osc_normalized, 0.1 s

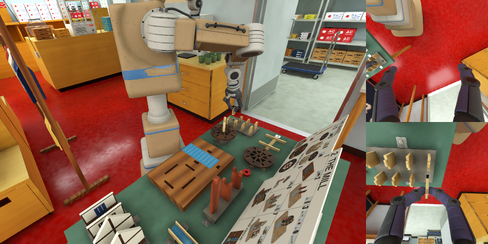R 421 -54 91, 23 13 -96, -49 87 0, 0, tips 0 -9 145, 0 8 146. L 319 317 363, 0 0 -100, -1 100 0, 126, tips 0 75 146, 0 -74 147. Base. Camera -70 -834 597, 20 81 -55, 96 -27 -4

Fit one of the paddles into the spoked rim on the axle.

[-0.127, -0.065, 0.063, 0.000, 0.000, 0.000, 0.99, 0.000, 0.000, 0.000, 0.000, 0.000, 0.000, 0.000, 0.000, 0.000, 0.000, 0.000, 0.000, -1.00, 0.000, 0.000, 0.000, 0.000, 0.000, 0.000, 0.000, 0.000, 0.000]
